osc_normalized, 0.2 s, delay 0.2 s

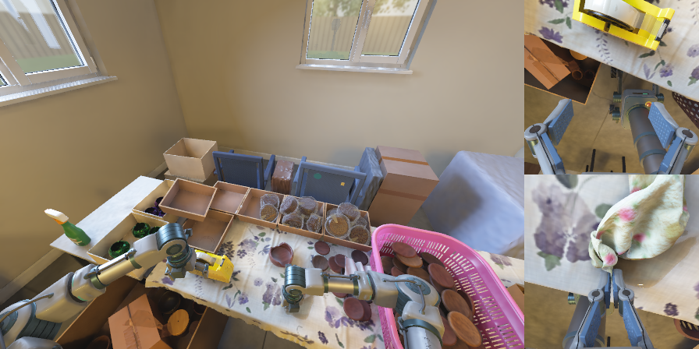R 394 -120 747, -3 1 -100, 1 -100 -1, 2. L 449 225 921, 0 0 -100, 0 -100 0, 96. Base. Head -3 37. Camera 140 -3 1591, 79 -4 -61, -5 -100 0

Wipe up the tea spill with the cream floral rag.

[-0.116, -0.241, -0.001, 0.000, 0.000, 0.000, 0.90, 0.000, -0.003, 0.001, 0.000, 0.000, 0.000, -1.00, 0.000, 0.000, 0.000, 0.000, 0.000]
